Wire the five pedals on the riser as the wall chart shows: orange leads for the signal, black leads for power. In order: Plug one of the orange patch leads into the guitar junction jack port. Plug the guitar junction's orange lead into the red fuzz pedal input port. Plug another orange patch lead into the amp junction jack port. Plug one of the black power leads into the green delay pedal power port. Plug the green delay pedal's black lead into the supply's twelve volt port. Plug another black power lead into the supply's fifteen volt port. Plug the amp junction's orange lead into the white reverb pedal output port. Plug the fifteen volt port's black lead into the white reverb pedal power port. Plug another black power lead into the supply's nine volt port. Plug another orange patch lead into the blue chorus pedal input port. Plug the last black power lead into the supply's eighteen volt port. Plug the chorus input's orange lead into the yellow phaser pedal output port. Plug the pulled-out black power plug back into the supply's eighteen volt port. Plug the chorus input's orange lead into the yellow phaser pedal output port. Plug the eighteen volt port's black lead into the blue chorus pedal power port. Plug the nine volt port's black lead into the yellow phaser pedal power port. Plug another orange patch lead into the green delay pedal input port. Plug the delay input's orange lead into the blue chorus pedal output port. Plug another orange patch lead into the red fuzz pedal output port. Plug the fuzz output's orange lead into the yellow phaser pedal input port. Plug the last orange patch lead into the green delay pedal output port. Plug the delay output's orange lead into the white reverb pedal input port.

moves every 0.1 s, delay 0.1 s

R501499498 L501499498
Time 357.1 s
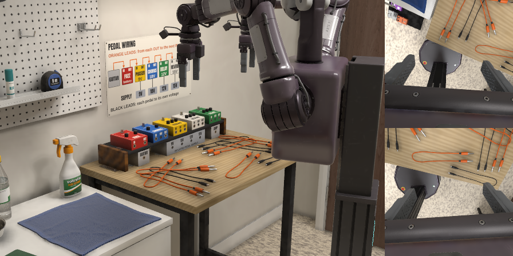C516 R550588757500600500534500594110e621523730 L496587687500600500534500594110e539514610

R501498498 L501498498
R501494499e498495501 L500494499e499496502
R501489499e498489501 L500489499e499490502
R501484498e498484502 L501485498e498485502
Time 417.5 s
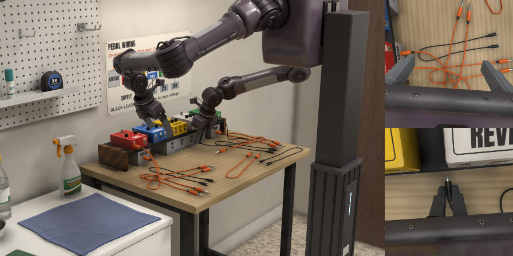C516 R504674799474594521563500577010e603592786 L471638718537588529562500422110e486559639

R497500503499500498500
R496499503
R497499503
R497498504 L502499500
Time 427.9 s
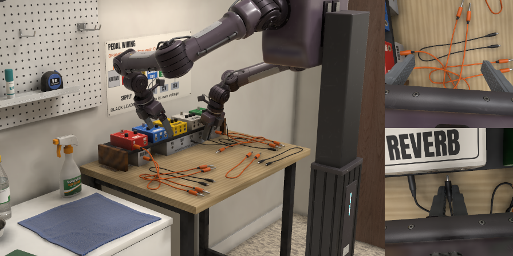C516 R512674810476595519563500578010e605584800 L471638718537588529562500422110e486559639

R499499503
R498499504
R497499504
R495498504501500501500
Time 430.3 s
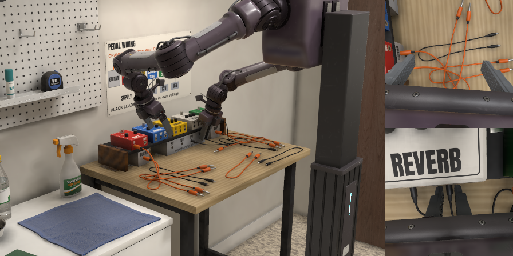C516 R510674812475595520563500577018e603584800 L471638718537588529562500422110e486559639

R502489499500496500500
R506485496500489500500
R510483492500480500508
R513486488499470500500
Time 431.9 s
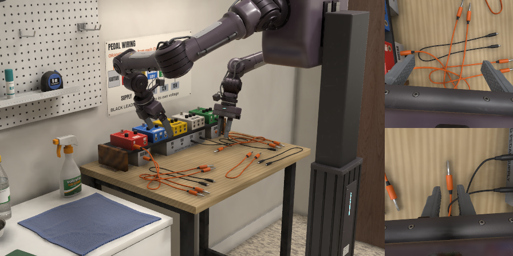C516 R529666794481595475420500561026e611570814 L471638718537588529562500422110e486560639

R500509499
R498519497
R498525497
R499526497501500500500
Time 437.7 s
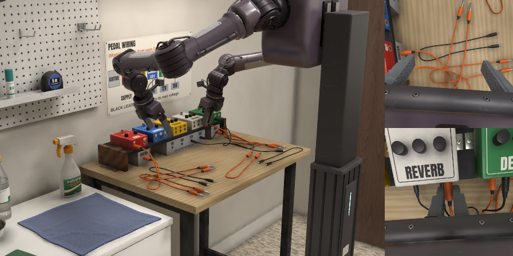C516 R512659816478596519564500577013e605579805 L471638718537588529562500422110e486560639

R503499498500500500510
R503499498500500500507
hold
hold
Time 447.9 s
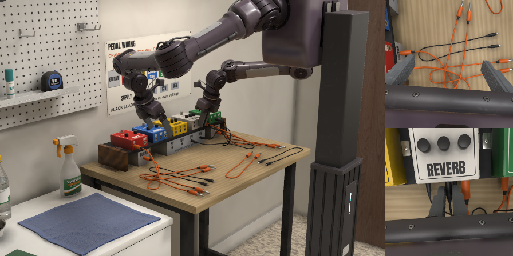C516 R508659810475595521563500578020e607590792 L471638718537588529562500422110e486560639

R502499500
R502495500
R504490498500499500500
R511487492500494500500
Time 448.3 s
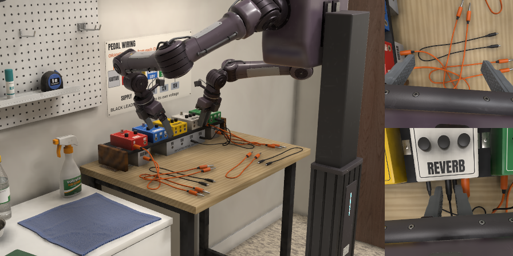C516 R509657809475595520563500578020e608591792 L471638718537588529562500422110e486560639

R520487485500488500503
R530493475500480500500
R538501468500474500500e536496509
R543507464500471500500
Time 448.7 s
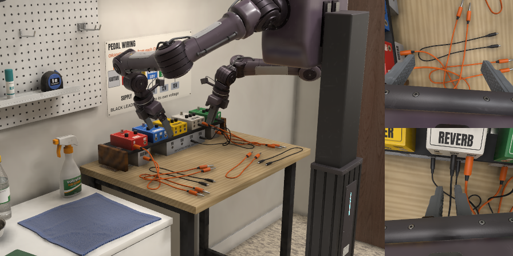C516 R521654799470594513538500593018e621591793 L471638718537588529562500422110e486560639

R544510463500469499500
R545511462499469499500
R545510461499469500500
R545510461500469500500
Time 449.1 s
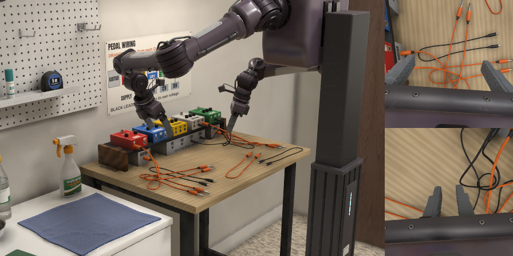C516 R540658782468595497491500600023e639585797 L471638718537588529562500422110e486560639

R546511462500469499500
R546511462500469499500
R545510463500470500500
R543509465500471500500
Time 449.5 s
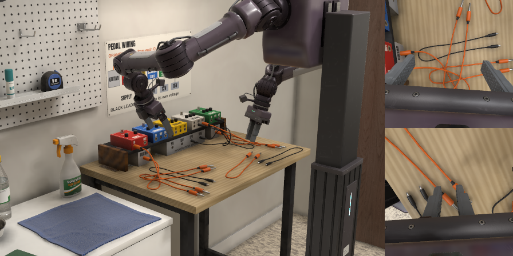C516 R560663765473595484446500584023e650578800 L471638718537588529562500422110e486560639

R540509468500473500500
R530506476500481500500
R519504485500488500500
R509502493500494499500
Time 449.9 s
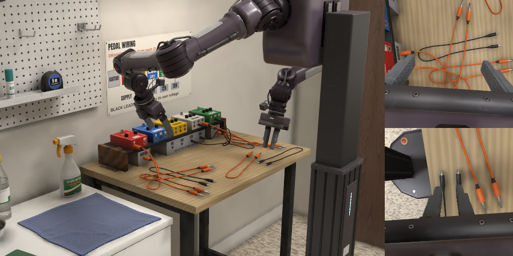C516 R573666754480595476423499564023e654575800 L471638718537588529562500422110e486560639

hold
R501500500500500500500
hold
hold
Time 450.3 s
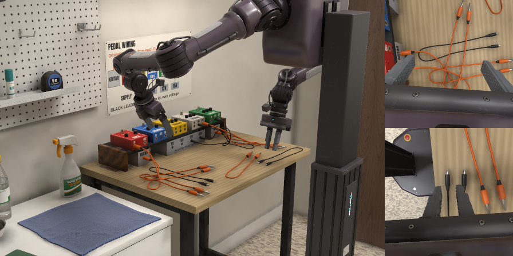C516 R574666754481595476422500563023e654575800 L471638718537588529562500422110e486560639

R500508497500502500500
R499518495500503500500
R499524494499503500500
R499526495500503501500
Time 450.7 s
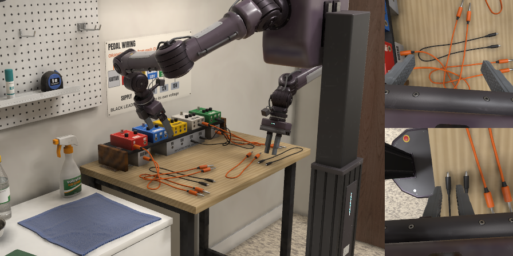C516 R573673752480595476424501565023e653578798 L471638718537588529562500422110e486560639

R500521497500502501500
R501513499500501500500
R501506500
hold
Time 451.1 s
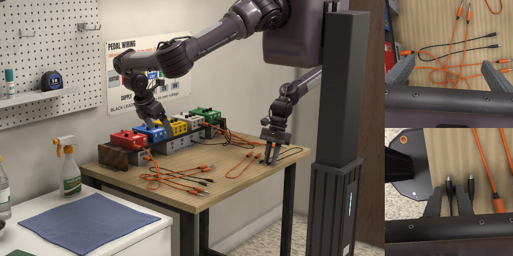C516 R573680751479595477426500567023e652581795 L471638718537588529562500422110e486560639

hold
R501499500500500500477
hold
hold
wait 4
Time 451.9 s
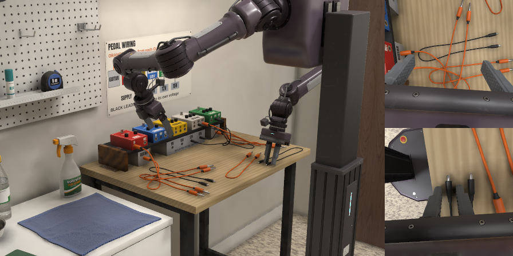C516 R573680751480595477426500567015e652581795 L471638718537588529562500422110e486560639

hold
hold
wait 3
R499495500500501500500
R496488501500503501500
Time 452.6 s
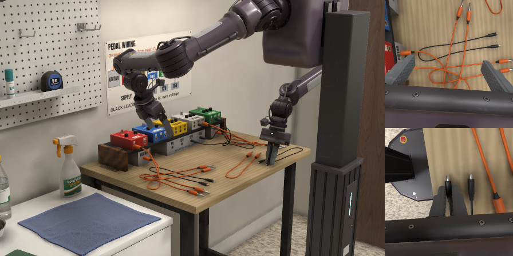C516 R573680751480595477426500567010e652580795 L471638718537588529562500422110e486560639

R487481503500509501500
R476477506500516500500
R462477509500523500500
R451480512499529500500
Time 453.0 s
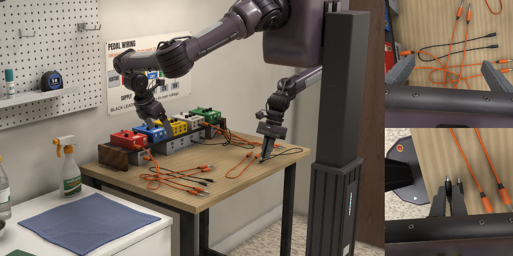C516 R565671753475595481439500580010e650583794 L471638718537588529562500422110e486560639

R446486514499531500500
R444491515500531501500
R443495514501529501500
R443498514500528501500
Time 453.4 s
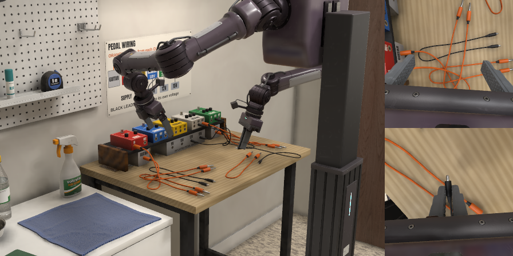C516 R540666760468595494482500598010e637594785 L471638718537588529562500422110e486560639

R443499515500527501500e452515483
R444500515501527501500
R444500515501527501500
R445500515500526501500
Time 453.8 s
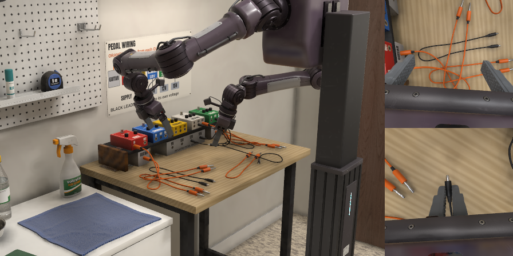C516 R514666766468595508525500597010e615598777 L471638718537588529562500422110e486560639

R448502514500524501500
R452506514501523501500
R462511513501518501500
R474514510501511501500
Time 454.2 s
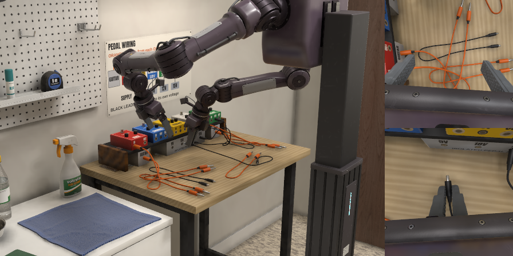C516 R490668772473594519558500581010e591594771 L471638718537588529562500422110e486560639

R487513507500505501500
R496510504500502501500
R500505502
hold
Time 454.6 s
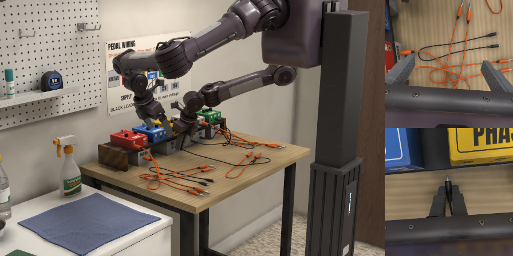C516 R485674775474594521564501577010e585592769 L471638718537588529562500422110e486560639

hold
hold
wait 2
R502499501
hold
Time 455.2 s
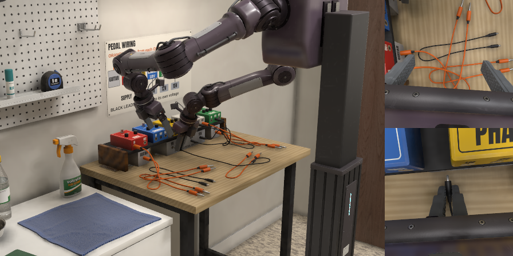C516 R484674775474594521564501577010e585592770 L471638718537588529562500422110e486560639

hold
hold
R500499502500500499500
R498499504
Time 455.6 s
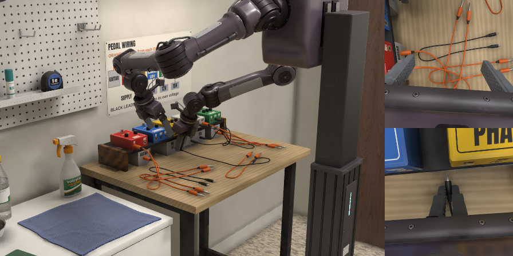C516 R484674775474594521564500577010e584591769 L471638718537588529562500422110e486560639

R497499504500500499500
R497499503
R497498503
R496498505
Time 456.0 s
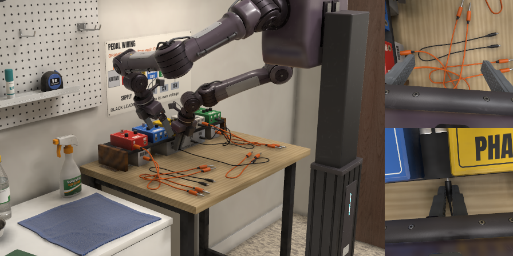C516 R483674777476595521564499577010e581590769 L471638718537588529562500422110e486560639

R495498505
R495498506
R494498507501500502500
R493498507
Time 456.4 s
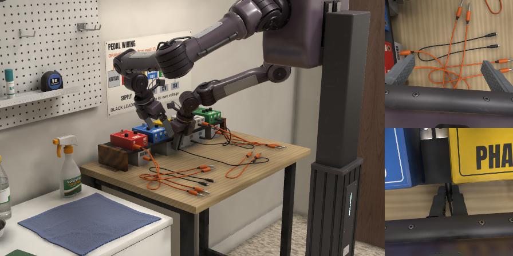C516 R481674778476595521564499577010e579588769 L471638718537588529562500422110e486560639

R494498506
R494498507
hold
hold
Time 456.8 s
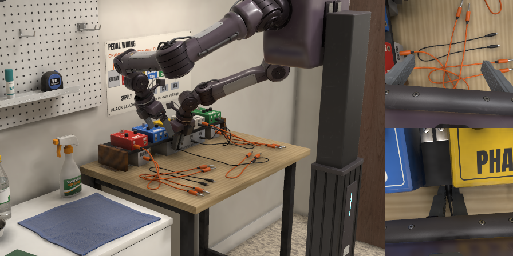C516 R481674778477595520564499577010e578588768 L471637718537588529562500422110e486560639

R496498505
R499498502
R501499501
R503499499500500501500
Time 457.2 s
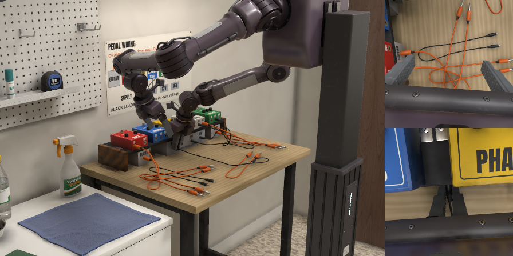C516 R481674778476595521564499577010e580589769 L471638718537588529562500422110e486560639

hold
hold
hold
hold
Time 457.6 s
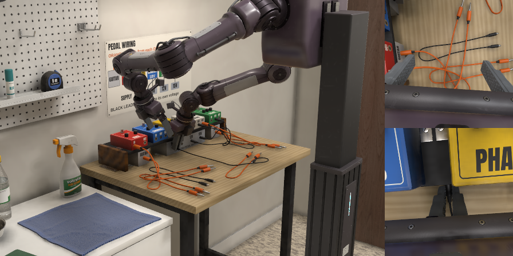C516 R481674778475595521564500577010e580589769 L471638718537588529562500422110e486560639

R503499499500500500510 L509505504499501501460e498500505
R503498499500500500508 L518512509499503502460e497500508
R503493499 L529520516498505503460e496502513
R505487500500498501500 L539528521497506504500e498511519
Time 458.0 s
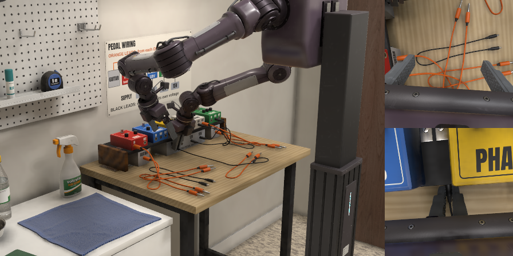C516 R481673777476595521564499577020e581589769 L478643722536590526559500419103e485560641

R512479506500491501500 L544533524497508506460
R521473512501483501540e530509521 L546534526497508506460
R531472519501473502540e541509526 L545533526497507506460
R540475524501465503540e547508525 L541531523497507505460
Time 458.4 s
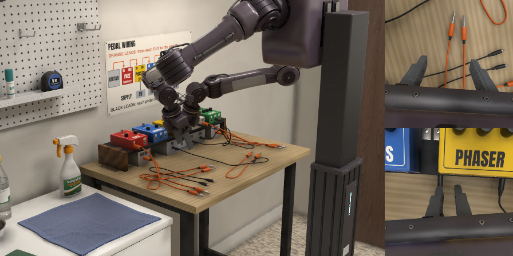C516 R490662782469594515542500591023e595594778 L497659733531593518549500413070e488569652

R546478527500463503540e545504522 L531523517498505504460
R548479528500464503540e539497522 L520514510499503503464
R549480528500465503540 L510507504
R550481528499466502540 L503501500500501500500
